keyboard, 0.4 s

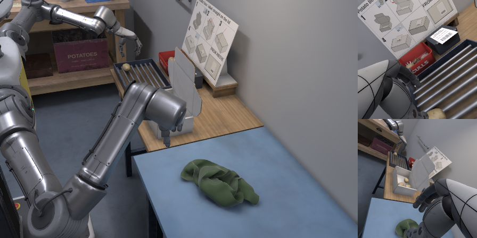R -1 651 782, 2 99 14, 15 -14 98, 43, tips 14 21 134, 25 81 136, 6 81 135, -11 81 131. L -212 810 1606, 2 100 1, -94 3 -35, 52, tips 13 -17 134, 25 -85 135, 7 -85 135, -12 -86 132. Base. Camera 924, 3 60 80, 100 -4 0

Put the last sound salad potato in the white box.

L> a15 f10 s4 q1 x1
